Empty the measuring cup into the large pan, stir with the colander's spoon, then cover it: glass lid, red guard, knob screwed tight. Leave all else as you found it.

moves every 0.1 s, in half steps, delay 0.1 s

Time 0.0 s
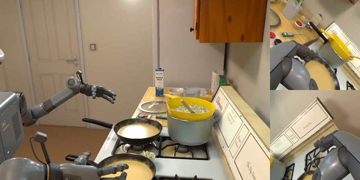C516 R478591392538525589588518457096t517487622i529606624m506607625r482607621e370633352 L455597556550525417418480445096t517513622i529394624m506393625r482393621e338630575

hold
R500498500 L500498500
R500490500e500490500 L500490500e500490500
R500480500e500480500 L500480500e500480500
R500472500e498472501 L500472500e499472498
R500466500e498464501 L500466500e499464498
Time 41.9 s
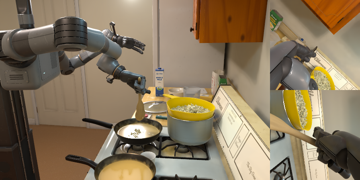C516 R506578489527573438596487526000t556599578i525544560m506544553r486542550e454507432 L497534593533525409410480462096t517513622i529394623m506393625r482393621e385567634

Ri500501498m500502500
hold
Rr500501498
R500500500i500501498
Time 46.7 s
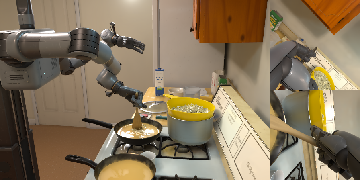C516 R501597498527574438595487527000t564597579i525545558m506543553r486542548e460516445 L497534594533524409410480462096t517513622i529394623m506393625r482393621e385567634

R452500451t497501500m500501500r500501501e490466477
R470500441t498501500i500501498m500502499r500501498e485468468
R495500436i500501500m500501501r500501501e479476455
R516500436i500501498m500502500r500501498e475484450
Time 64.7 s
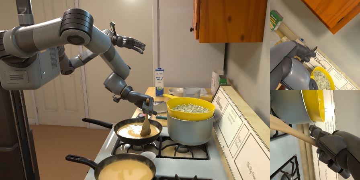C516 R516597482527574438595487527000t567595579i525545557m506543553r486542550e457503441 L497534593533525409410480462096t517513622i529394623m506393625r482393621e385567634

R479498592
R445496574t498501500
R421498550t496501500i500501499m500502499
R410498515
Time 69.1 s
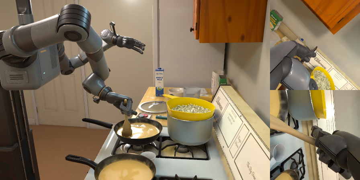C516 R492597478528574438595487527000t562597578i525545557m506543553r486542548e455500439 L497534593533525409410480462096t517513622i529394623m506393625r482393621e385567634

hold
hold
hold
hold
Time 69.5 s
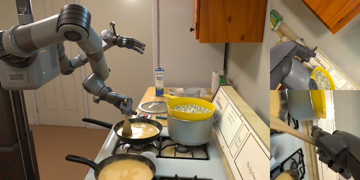C516 R492597479528574438595487527000t562597578i525545557m506543553r486542548e455500439 L497534593533525409410480462096t517513622i529394623m506393625r482393621e385567634

hold
hold
hold
hold
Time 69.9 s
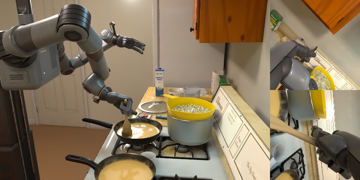C516 R492597479528574438595487527000t562597578i525545557m506543553r486542548e455500439 L497534593533525409410480462096t517513622i529394623m506393625r482393621e385567634

hold
hold
hold
hold
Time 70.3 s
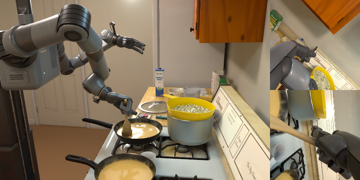C516 R492597479528574438595487527000t562597578i525545557m506543553r486542548e455500439 L497534593533525409410480462096t517513622i529394623m506393625r482393621e385567634

hold
hold
hold
hold
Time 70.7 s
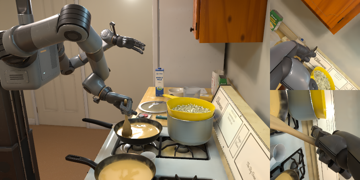C516 R492597479528574438595487527000t562597578i525545557m506543553r486542548e455500439 L497534593533525409410480462096t517513622i529394623m506393625r482393621e385567634

hold
hold
hold
hold
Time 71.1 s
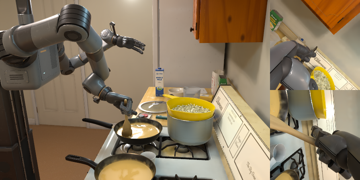C516 R492597479528574438595487527000t562597578i525545557m506543553r486542548e455500439 L497534593533525409410480462096t517513622i529394623m506393625r482393621e385567634

hold
hold
hold
hold
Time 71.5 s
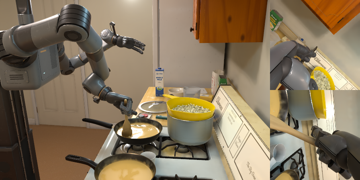C516 R492597479528574438595487527000t562597578i525545557m506543553r486542548e455500439 L497534593533525409410480462096t517513622i529394623m506393625r482393621e385567634

hold
hold
hold
hold
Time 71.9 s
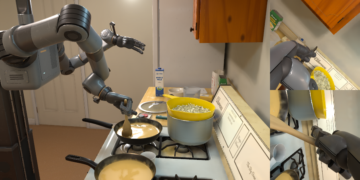C516 R492597479528574438595487527000t562597578i525545557m506543553r486542548e455500439 L497534593533525409410480462096t517513622i529394623m506393625r482393621e385567634

hold
R504492502
R508484506
R512470511
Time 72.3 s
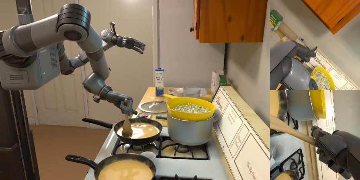C516 R492596479528574438595487527000t562597578i525545557m506543553r486542548e455499439 L497534593533525409410480462096t517513622i529394623m506393625r482393621e385567634

R517458514
R524448519500502500500
R530438519500504500500
R534430518500504500500
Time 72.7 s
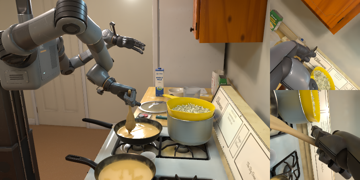C516 R497586482527574438596487526000t562597578i525545557m506543553r486542548e454494439 L497534593533525409410480462096t517513622i529394623m506393625r482393621e385567634

R536424517498506501500
R536420514498510501500
R540416513500512500500
R542414511498512501500i500501501m500501501r500501501
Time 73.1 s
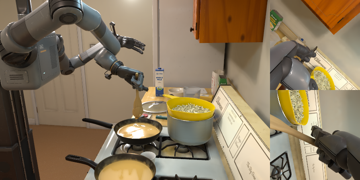C516 R505569486523573436597488521000t562597578i525545557m506543553r486542548e450487440 L497534593533525409410480462096t517513622i529394623m506393625r482393621e385567634

R542416511498512501500i500501500m500502500r500501500
R546426508500514500500i500502499r500501498
R552442499502518499500
R563466488506524498500
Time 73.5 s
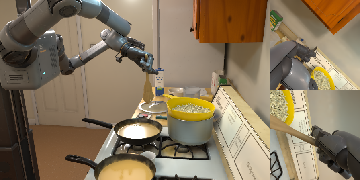C516 R514552487515574434599489511000t562597578i525545557m506543553r486542548e448481442 L497534594533525409410480462096t517513622i529394623m506393625r482393621e385567634

R574488478509528495500
R582510469510530494500
R583524465513532494500i500501500m500501501r500501502
R576534466515530493500
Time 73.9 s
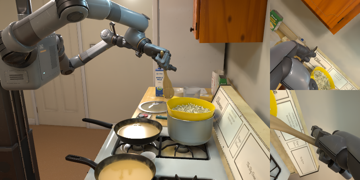C516 R530551482503578437598486487000t562597578i525545557m506543553r486541547e453485447 L497534594533525409410480462096t517513622i529394623m506393625r482393621e385567634

R566540469514526488500m500501500r500501501
R548550477512518484500m500501500r500501501
R532562485511512482500i500502499m500503499r500502497
R519570491511506480500
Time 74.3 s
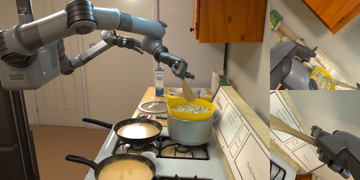C516 R543561476499584445593480468000t562597578i525545557m506543553r486542550e458495452 L497534594533525409410480462096t517513622i529394623m506393625r482393621e385567634

R509574495510502478500
R506572498509500479500
R505566503508500482500i500501499m500502500r500501499
R505554506508502485500
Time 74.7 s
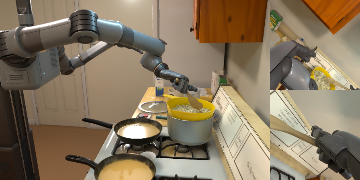C516 R546577475510587451588469464000t562597578i525545557m506544553r486542547e460503452 L497534593533525409410480462096t517513622i529394623m506393625r482393621e385567634

R507544508506502489500
R506536510505500490500
R506532513506500492500
R505530515505502493500t502499501
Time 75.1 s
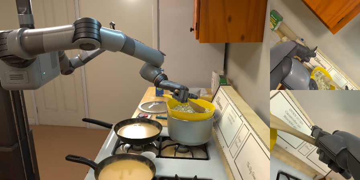C516 R548586477517588455585464462000t562597578i525545557m506543553r486542547e461509454 L497534594533525409410480462096t517513622i529394623m506393625r482393621e385567634

R505532515505502493500t504498501i500501500m500501501r500501502
R506532513506500495500t504498501
R506528513505500496500
R505528512505502496500
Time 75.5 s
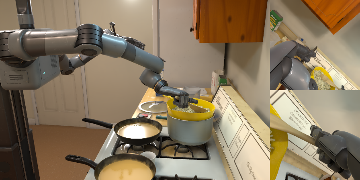C516 R549593480521589459583461459000t565596579i525545557m506543553r486542550e462514457 L497534593533525409410480462096t517513622i529394623m506393625r482393621e385567634

R505528512503502495500r500501500
R504526510503500495500
R502524509505500496500i500502499m500503499r500501496
R504522507505502496500
